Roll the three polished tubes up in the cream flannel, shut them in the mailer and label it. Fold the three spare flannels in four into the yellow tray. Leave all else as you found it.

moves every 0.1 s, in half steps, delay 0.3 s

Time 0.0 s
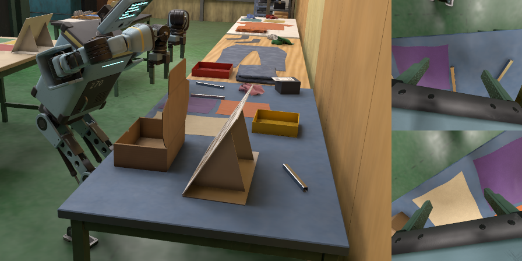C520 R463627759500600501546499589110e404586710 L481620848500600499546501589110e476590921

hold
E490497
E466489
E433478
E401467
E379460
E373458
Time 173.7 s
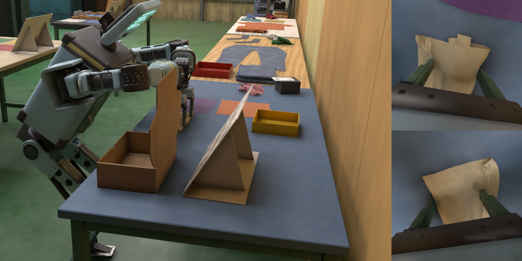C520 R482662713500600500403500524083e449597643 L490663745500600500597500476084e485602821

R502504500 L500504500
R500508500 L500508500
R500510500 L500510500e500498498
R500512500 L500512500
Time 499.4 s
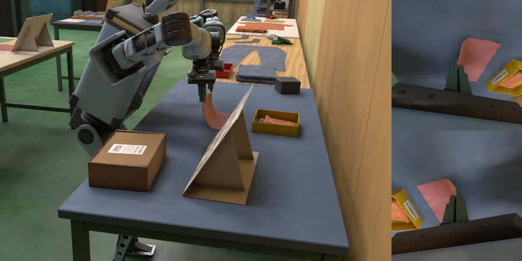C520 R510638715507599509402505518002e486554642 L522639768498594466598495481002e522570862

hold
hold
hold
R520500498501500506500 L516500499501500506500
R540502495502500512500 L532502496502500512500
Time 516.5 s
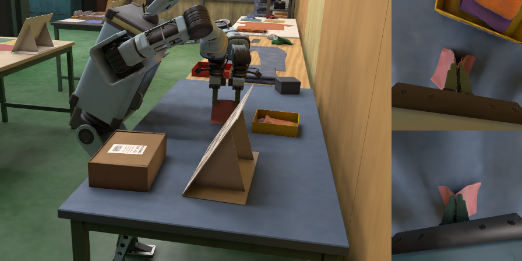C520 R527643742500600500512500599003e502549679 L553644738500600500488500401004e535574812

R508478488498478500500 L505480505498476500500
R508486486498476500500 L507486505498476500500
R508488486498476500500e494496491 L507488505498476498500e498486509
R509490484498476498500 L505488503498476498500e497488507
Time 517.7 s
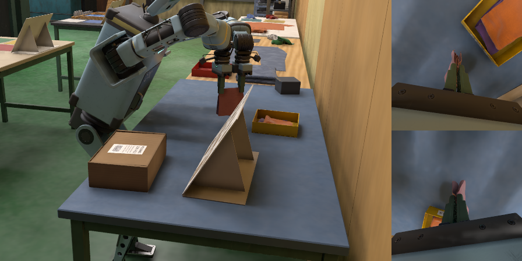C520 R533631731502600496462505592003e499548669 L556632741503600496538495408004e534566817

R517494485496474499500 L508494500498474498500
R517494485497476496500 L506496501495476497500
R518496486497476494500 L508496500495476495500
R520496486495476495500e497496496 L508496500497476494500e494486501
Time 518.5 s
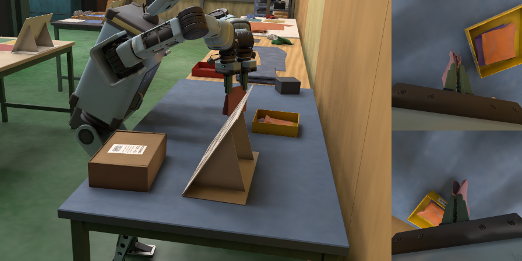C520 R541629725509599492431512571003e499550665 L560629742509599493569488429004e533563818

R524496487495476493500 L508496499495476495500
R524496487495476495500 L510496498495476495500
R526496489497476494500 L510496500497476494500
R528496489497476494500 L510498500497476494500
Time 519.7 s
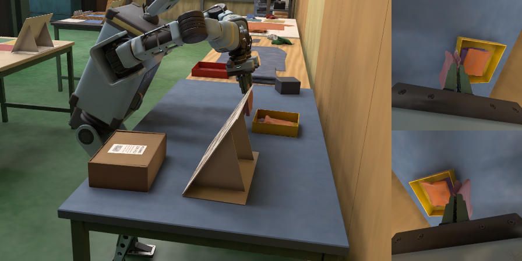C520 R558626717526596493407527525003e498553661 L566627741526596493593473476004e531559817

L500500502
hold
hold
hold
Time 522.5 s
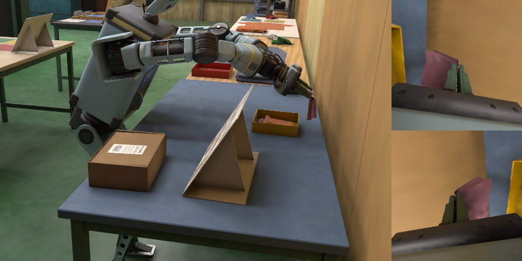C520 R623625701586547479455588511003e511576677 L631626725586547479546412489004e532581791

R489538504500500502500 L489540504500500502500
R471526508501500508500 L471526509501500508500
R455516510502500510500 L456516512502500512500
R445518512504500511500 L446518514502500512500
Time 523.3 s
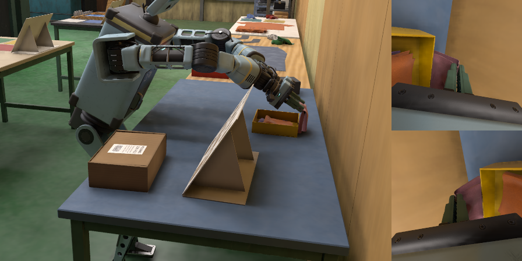C520 R613640703582554480447584513003e510582671 L621641728582555481553416487004e535585798

R471516508 L471516508502500510500
hold
R500500500
hold
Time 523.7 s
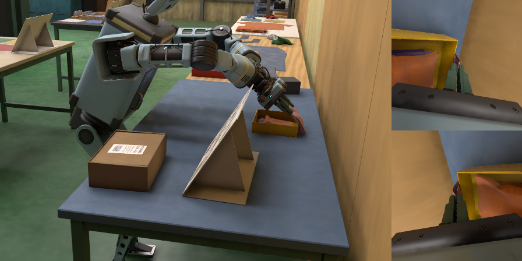C520 R604644705576562482439578514003e509579668 L611645730576562482561422486004e535582803

hold
hold
hold
hold
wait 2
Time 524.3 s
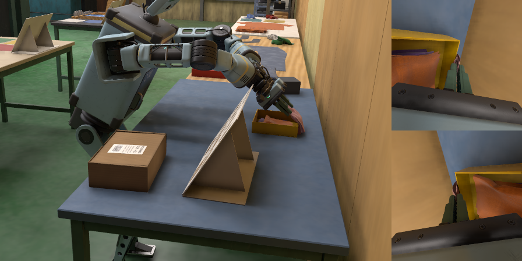C520 R604644705576563482439578514003e509579668 L612645730576563482561422485004e535582803

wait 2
R482512503501500508500 L483512505501500508500
R465524509505500513500 L465524509505500513500e500492510
R461524509505500515500 L459524510505500515500e500490510
R461522507503500516500 L461522509503500516500e500492512
R465518509503500514500 L467518508503500514500
R471516508503500514500 L469516510505500513500
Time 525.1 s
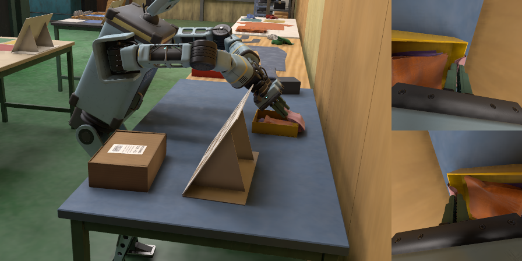C520 R598648707571569483433573516003e509579667 L606649731570569483567428484004e536581804

R473514507502500512500 L471514508504500511500
R472514505502502512500 L473512507502500512500
R469518506505502515500 L471516506503500516500
R469520508505500515500 L471520508505500517500
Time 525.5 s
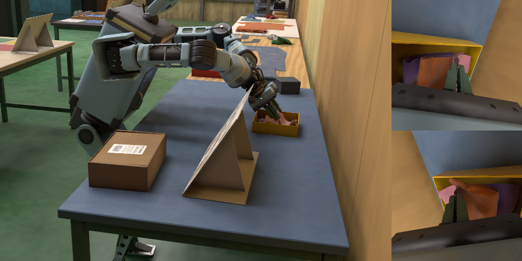C520 R591652709564576485426565517003e508578665 L599653733564576485574435482004e536580806

R479522506503500514500 L477522506505500513500
R489520504502500512500 L487520505502500510500
R494512503 L494512501
R498504500
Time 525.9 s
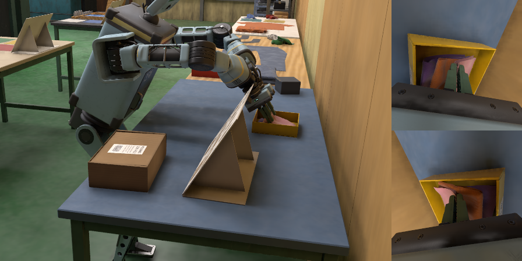C520 R585656710555582486420557519003e508580664 L593657734555583487580444481004e536581807

hold
hold
hold
R504500499500500500512 L504500499500500500511
R506498497500500500514 L506498499500500500514
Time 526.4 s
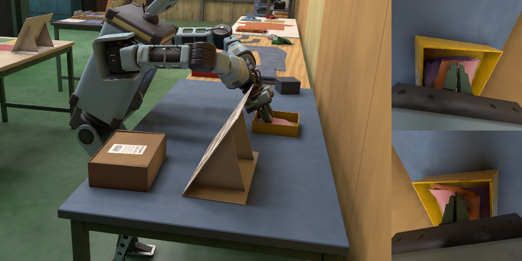C520 R585658710553584487419555520003e508580664 L592658735553584487582445481004e536582807

R500494500 L500494500
R494488501 L494490501
R489484504e495482495 L489486504
R485482505500500500505e495480495 L485482505500500502504
R483480505500500502500e495480495 L483478505
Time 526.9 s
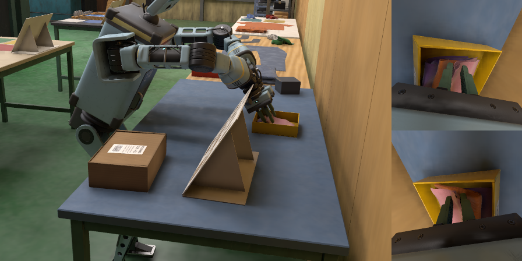C520 R585657710553584487419554520017e508580664 L592657734553584487582445481018e536581807

R480478504501500504500 L481476506503500504500
R478474504501500504500 L479474506e497474507
R480470504501500506510 L481470506501500506510e496472511
R482468503502500510500 L485468507502500510500e496478513
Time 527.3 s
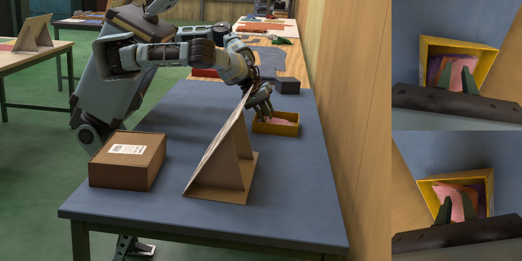C520 R581653711552584487418554520022e507575663 L589653735552584487582446480022e536578810

R486464501503500514508 L490466510503500514508e498480509
R487464494505500515500 L490466514505500515500
R490464492505500513500 L495464515505500515500
R495476495502500510500 L498474511
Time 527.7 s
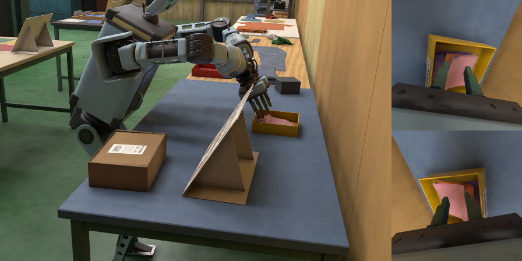C520 R577646712547587488415549520039e505571661 L585646737547587488585451480039e535572812

hold
hold
R500500500
R498496498500500500511 L498496500500500502512
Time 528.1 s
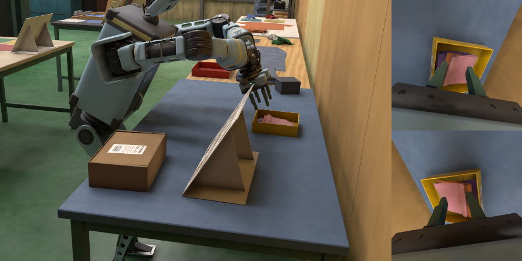C520 R575640711539591490411541521040e504569660 L584640740540591491589459479040e535570814

R482480499501498504500 L484478511501498506500
R463462499502496510517 L468460522502496510522
R453454499502496512500e480470479 L458454526502496512500
R453456497502496512512e478466482 L458456528504496511512
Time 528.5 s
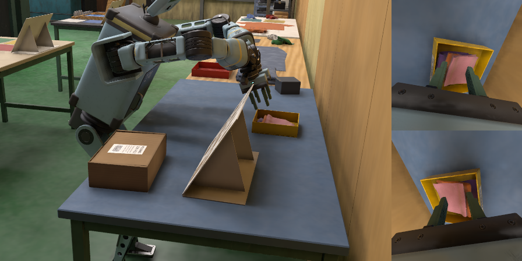C520 R575639710539592491411540521051e503568659 L583640740538592491589461479048e535569815

R455460496502496512500 L459460530504496511500
R453462497502496512507 L459462530502496512507
R455464496502498510500 L461464532502498510500e487472531
R455468498501500508507 L459466532503500507507
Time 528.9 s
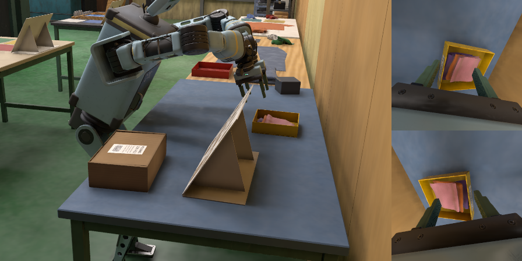C520 R565629710531595493407532519075e499561654 L574630746531595494593468481075e533563821

R455470496501500506500 L459470532503500506500
R455470496501500506507 L462470534501500506507
R454470494501500506500 L462472536501500506500
R455472496501500506507 L460472536501500506507
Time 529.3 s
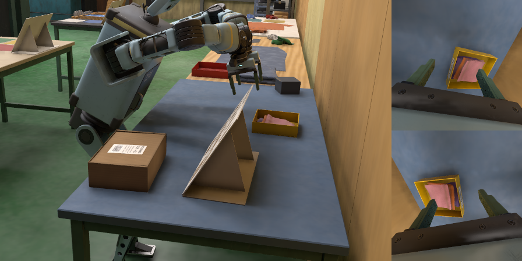C520 R554621709525597495405526518089e494558650 L565622752525597495595475482089e530557829

R455476496501500506500e477480484 L458474536501500506500
R454476494501500506507 L460476538501500506507
R454478494501500506500 L460480538501500506500
R458484494501502506500 L462484536503500506500e482486532
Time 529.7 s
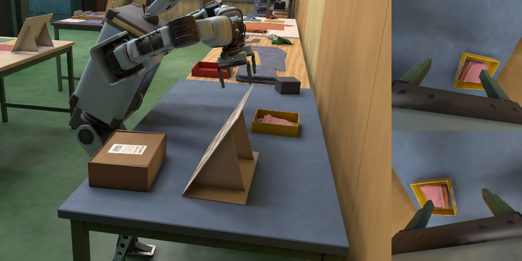C520 R544615708521598496404522518103e489554646 L556616760521598496596479482103e526554838

R475490497 L478490522
R492496500500500502500
hold
L502500500
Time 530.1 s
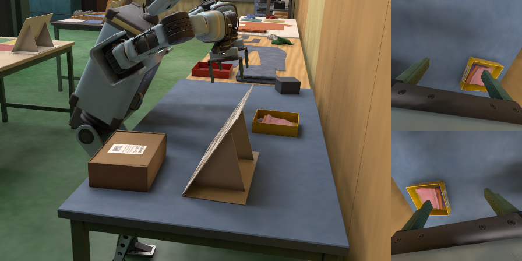C520 R535611707518598497403518519110e485552642 L548611768518598497597482481110e523552845

hold
hold
hold
hold
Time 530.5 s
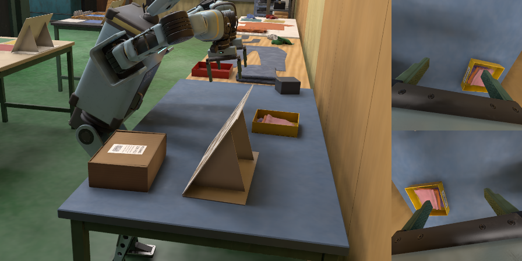C520 R535611707517598497403517518110e485552642 L548611768517598497597483481110e523552845

hold
hold
hold
hold
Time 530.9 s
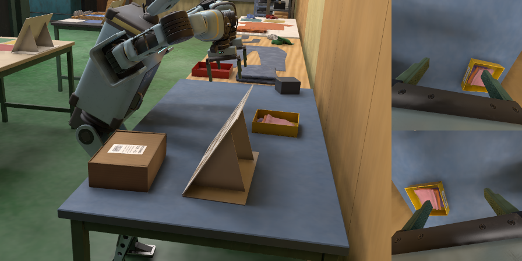C520 R535611707517598497403517518110e485552643 L548611768517598497597483481110e523552845

hold
hold
hold
hold
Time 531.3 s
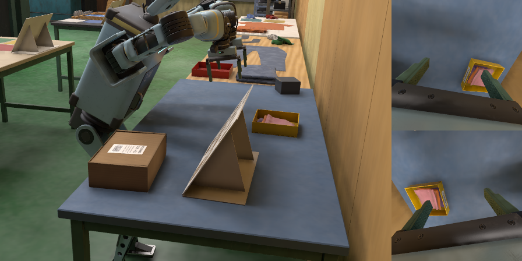C520 R535611707517598497403517518110e485552643 L548611768517598497597483481110e523552845

done
